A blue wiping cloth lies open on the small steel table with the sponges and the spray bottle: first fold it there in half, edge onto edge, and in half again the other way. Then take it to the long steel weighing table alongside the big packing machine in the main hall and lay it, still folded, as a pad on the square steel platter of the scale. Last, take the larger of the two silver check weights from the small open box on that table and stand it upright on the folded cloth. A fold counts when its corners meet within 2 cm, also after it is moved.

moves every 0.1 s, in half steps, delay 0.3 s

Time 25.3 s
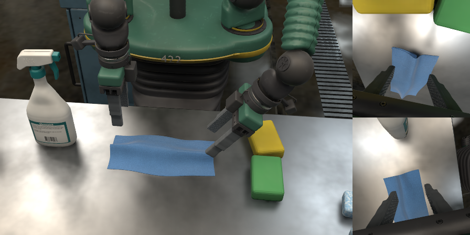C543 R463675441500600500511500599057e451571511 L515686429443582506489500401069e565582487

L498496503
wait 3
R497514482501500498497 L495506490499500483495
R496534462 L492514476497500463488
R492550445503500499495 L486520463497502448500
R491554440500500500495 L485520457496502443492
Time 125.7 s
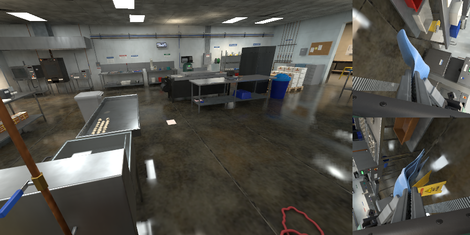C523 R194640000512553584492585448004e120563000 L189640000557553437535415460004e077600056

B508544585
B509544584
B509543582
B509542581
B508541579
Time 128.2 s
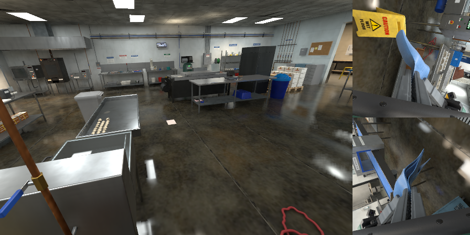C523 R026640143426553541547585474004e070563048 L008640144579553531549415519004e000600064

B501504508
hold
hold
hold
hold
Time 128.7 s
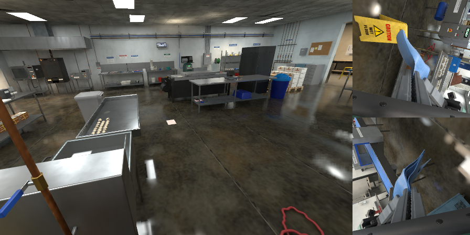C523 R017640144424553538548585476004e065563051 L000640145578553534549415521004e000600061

hold
hold
hold
B501500500
B503501501
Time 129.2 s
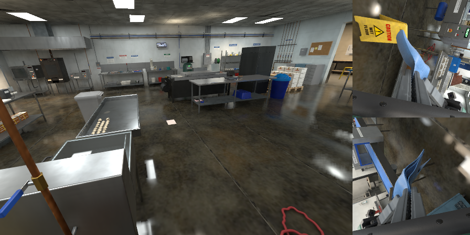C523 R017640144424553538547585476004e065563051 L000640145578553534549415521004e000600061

B507501501
B510502501
B514502501
B517502501
B520503502
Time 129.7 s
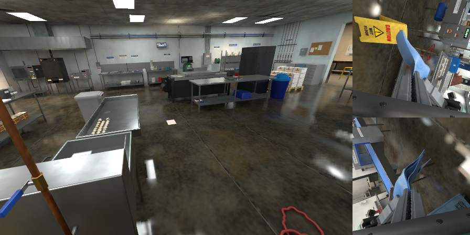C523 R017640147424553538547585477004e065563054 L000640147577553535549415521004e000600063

B523504502
B526504502
B529504503
B533505503
B536506503
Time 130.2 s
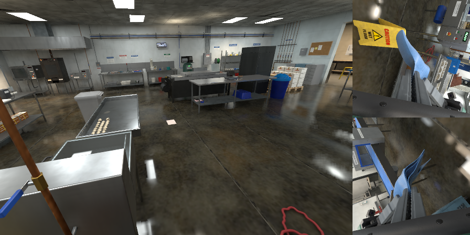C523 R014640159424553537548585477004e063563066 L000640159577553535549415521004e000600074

B538506504
B541506504
B544507504
B547507504
B549507504
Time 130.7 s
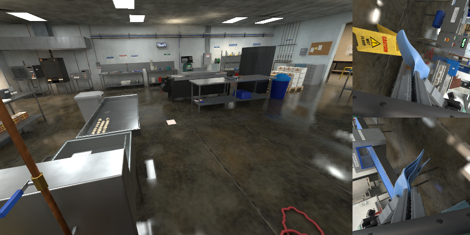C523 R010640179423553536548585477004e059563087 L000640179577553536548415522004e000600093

B552508505
B554509505
B557509505
B559509505
B560509506
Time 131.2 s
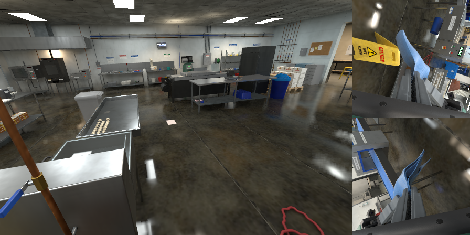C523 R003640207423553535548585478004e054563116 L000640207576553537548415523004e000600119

B562509506
B564510506
B566511506
B568511506
B569510506
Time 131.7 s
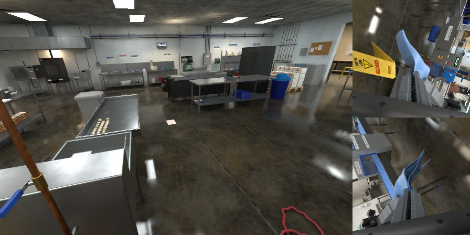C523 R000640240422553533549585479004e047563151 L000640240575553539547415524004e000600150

B570511506
B571511506
B572511507
B573511507
B574512507
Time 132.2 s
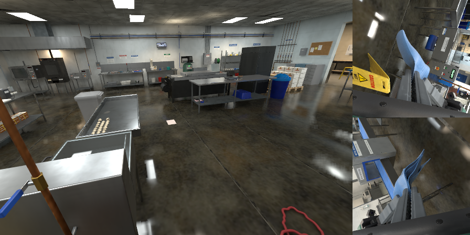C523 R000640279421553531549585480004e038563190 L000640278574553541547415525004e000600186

B574512507
B574511506
B574511506
B575512507
B575512507
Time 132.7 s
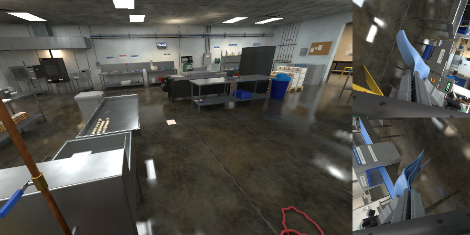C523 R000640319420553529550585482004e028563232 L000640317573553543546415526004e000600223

B574512507
B574512507
B574511507
B573511506
B572511506
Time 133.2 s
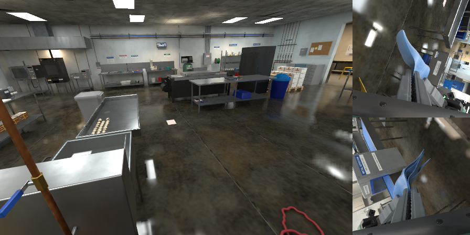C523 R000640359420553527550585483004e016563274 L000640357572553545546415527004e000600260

B571511507
B570511507
B569511506
B567510506
B565510506
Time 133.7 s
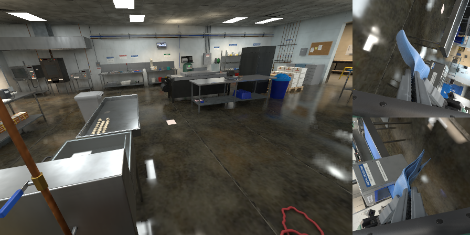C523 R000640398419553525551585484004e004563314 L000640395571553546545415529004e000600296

B564510506
B563510505
B561509505
B558509506
B556509506
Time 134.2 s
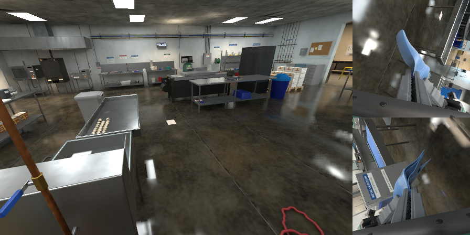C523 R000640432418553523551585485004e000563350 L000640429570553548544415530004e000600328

B554509505
B552508504
B549507504
B546507504
B544507504
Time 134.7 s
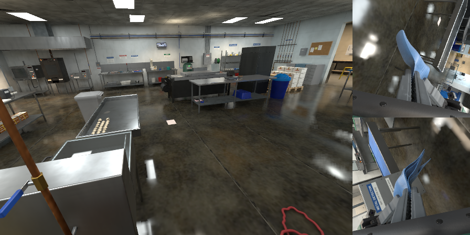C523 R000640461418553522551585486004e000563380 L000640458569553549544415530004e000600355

B541506504
B538506504
B535506503
B533505503
B530504503
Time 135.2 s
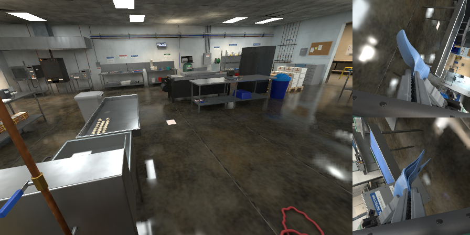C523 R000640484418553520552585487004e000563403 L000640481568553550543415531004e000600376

B526504502
B523503502
B520503502
B516503501
B513502501
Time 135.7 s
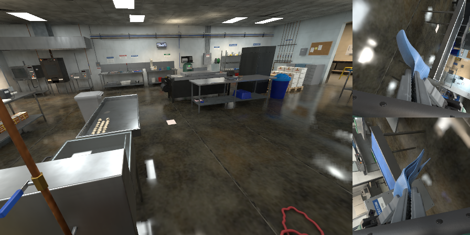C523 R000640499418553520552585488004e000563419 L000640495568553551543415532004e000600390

B510501501
B507501501
hold
hold
hold
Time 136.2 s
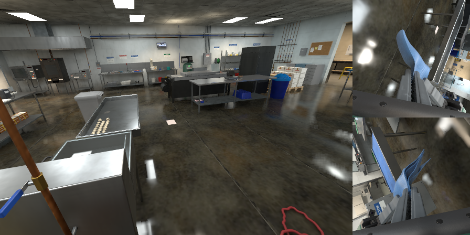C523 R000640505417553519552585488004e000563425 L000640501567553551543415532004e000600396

hold
hold
hold
B502500500
B505500500
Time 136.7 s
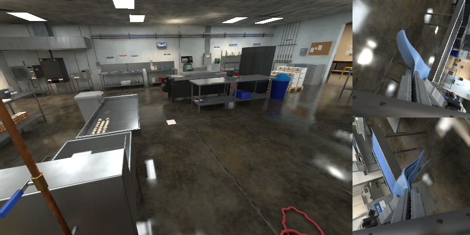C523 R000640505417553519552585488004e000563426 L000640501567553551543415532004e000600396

B509500500
B513500500
B516500501
B519500501
B522500500
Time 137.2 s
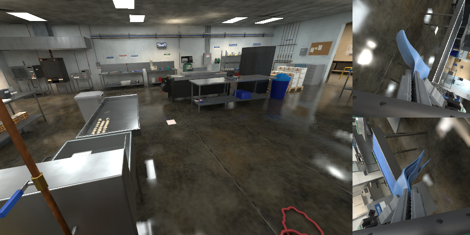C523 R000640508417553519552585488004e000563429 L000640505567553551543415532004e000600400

B525500500
B529500501
B532500501
B535500501
B538500500
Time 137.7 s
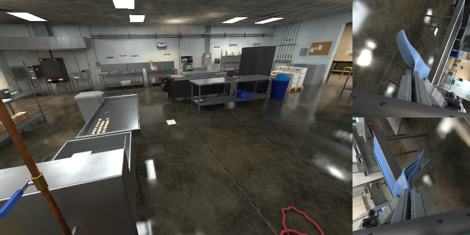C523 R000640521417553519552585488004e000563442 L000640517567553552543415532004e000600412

B541500500
B544501501
B547501501
B549500501
B551500501
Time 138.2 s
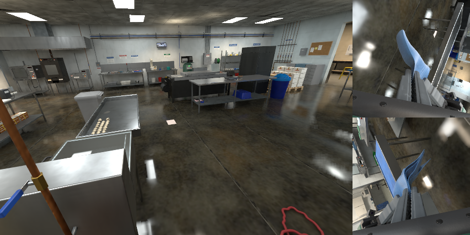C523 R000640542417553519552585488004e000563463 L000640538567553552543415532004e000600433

B554500501
B557500501
B559500502
B561500502
B563500501
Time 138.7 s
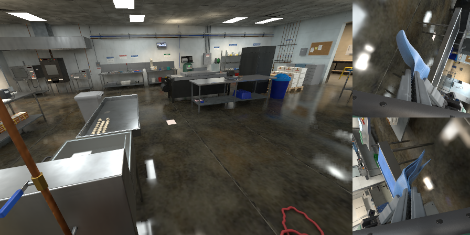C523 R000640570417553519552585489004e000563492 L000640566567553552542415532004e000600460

B565500501
B566500501
B568500501
B569501501
B571501502
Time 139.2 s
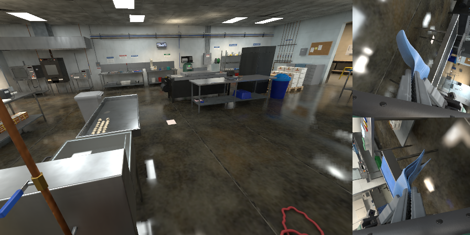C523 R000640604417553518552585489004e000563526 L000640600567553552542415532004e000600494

B572500502
B573500501
B574500501
B574500502
B575500502
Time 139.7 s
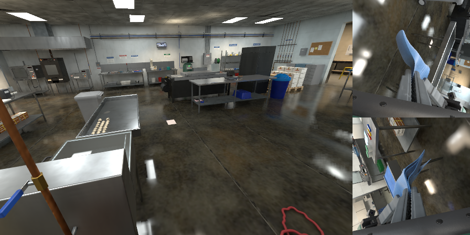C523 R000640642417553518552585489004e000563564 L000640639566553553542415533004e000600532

B575501501
B576501501
B576500502
B575500502
B575500501
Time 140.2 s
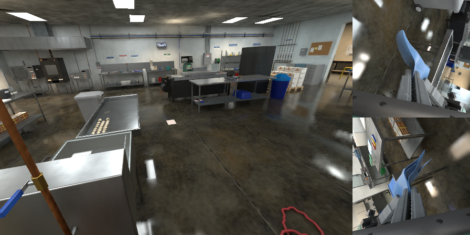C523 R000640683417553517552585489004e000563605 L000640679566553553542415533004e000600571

B575500501
B574500502
B573501502
B573501501
B572500501
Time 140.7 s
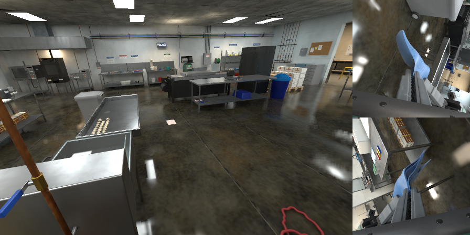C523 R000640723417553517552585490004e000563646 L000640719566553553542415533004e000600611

B570500502
B569500502
B568500501
B566500501
B564500501
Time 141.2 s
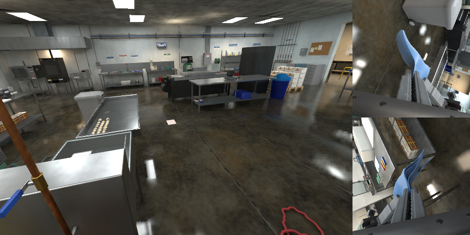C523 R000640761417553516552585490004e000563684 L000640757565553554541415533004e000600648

B562500501
B560501501
B558501501
B556500501
B554500502
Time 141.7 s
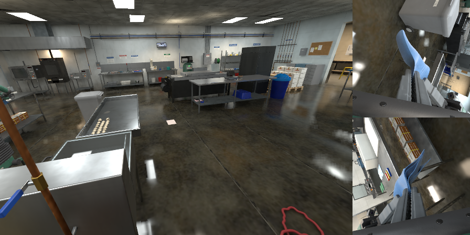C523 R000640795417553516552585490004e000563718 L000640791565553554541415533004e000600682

B552500502
B549500501
B546500500
B543500501
B540500501
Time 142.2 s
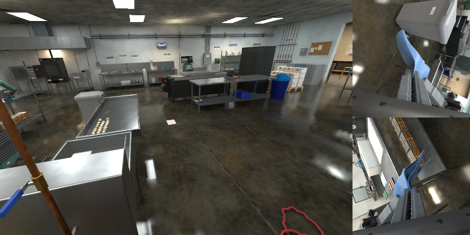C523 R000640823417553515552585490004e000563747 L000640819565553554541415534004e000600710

B537500501
B534500501
B531500500
B528500500
B524500501
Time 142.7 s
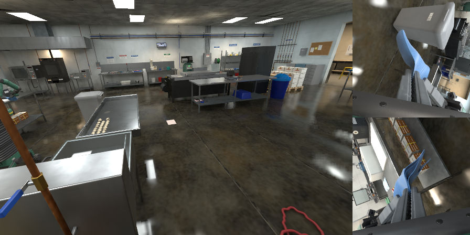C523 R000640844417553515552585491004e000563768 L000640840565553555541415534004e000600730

B521500501
B518500500
B515500500
B511500500
B508500500
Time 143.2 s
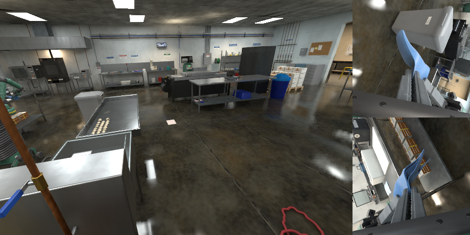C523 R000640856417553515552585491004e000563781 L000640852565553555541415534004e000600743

B505500500
hold
hold
hold
B501500500
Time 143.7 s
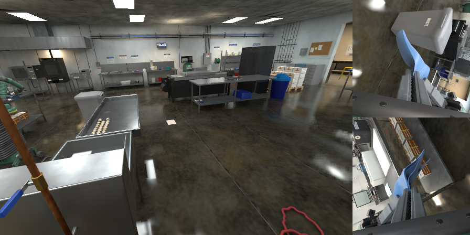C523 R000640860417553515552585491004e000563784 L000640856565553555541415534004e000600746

B503500500
B506500499
B510501498
B514501498
B517501498
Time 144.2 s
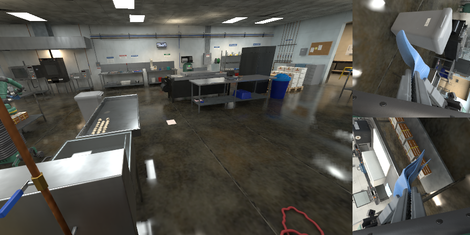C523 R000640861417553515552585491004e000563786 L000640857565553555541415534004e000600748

B521502497
B525502496
B528502496
B531502496
B535503495
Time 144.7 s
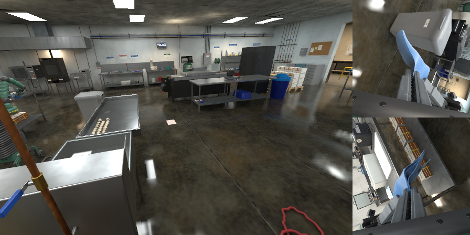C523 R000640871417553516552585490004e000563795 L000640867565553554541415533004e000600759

B538503494
B541503494
B544503494
B548503493
B550503492
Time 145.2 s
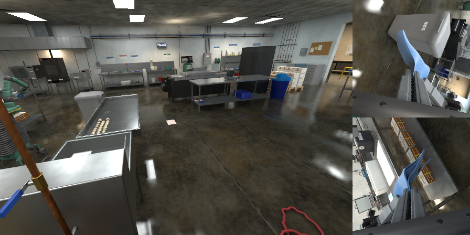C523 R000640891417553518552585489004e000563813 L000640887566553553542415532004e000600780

B553503492
B555504492
B558504492
B560504491
B562504491
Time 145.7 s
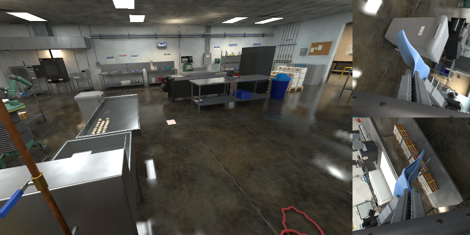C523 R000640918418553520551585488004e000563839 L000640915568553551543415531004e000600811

B564505491
B566505490
B568504490
B570504490
B571505490
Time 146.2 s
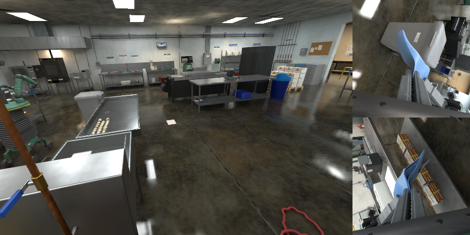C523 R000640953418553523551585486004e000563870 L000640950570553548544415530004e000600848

B572505489
B573505489
B573505489
B574505489
B575505489
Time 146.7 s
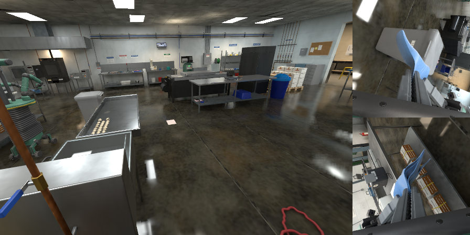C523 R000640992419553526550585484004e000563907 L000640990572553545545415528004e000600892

B575505489
B575504489
B575504489
B575505490
B574505490
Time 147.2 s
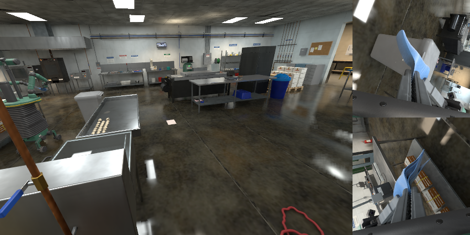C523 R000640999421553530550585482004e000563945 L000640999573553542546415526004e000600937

B574505489
B573505489
B572505489
B570505490
B569505490
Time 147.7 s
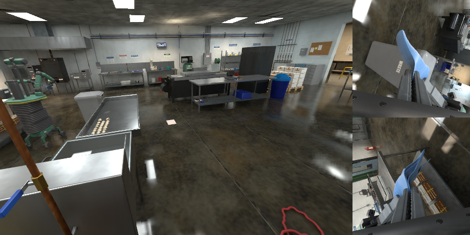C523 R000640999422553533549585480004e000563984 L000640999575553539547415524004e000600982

B568504490
B566504490
B564504491
B562504491
B560504491
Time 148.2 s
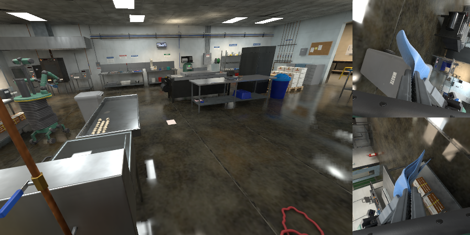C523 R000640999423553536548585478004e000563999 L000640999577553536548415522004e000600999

B558504492
B555504492
B552504492
B550503493
B547503493
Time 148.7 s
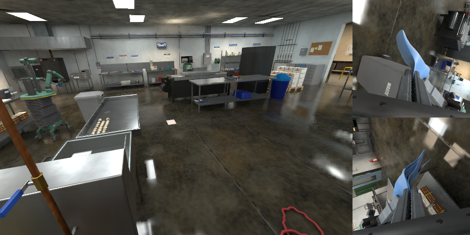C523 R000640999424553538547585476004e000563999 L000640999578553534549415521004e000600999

B544503493
B541503494
B538503495
B535503495
B531502495
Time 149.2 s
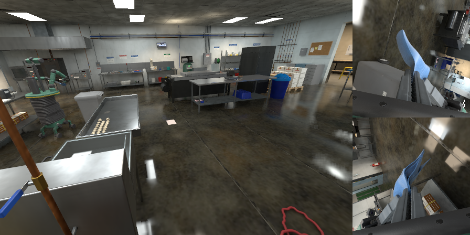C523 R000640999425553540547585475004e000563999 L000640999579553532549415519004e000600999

B528502496
B524502497
B521501497
B517501497
B514501498
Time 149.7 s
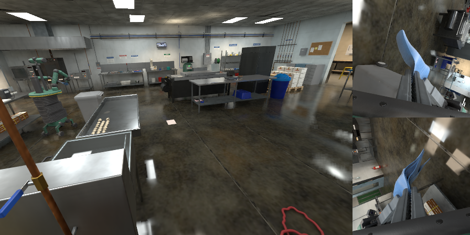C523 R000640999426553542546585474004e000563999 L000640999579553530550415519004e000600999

B510501499
B506500499
hold
hold
hold
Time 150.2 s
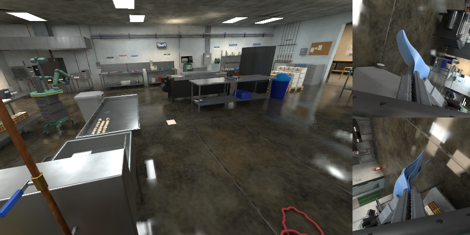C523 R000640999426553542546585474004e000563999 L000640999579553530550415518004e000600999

hold
hold
hold
hold
hold
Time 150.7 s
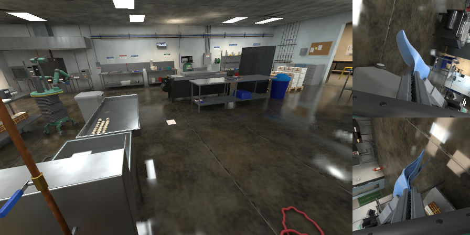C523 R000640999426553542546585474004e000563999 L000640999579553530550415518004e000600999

B502500499
B505500497
B509501495
B513501494
B517502492
B520502489
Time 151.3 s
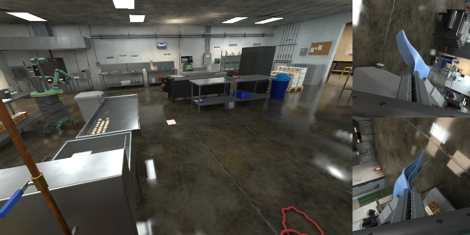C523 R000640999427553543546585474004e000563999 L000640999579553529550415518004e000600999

B524502487
B527502485
B531503483
B534503482
B538503480
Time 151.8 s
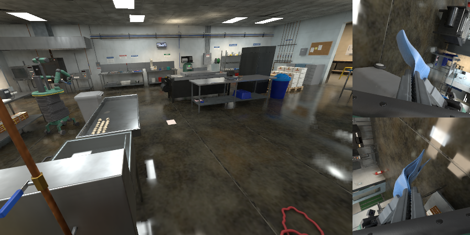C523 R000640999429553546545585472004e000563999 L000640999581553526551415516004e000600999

B541503478
B544503476
B547503475
B550504473
B553504471
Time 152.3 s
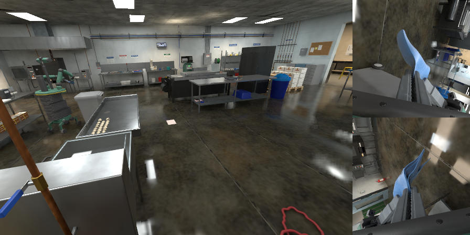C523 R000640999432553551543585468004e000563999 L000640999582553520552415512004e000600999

B556504470
B558504469
B561504468
B563504467
B565504465
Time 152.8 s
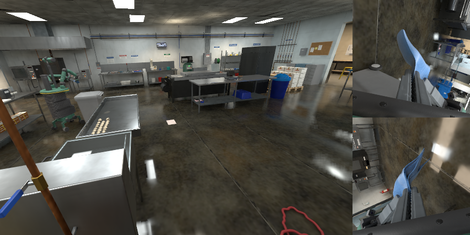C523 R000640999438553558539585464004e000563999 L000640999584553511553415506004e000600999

B566505464
B568505463
B570504463
B571504462
B572505461
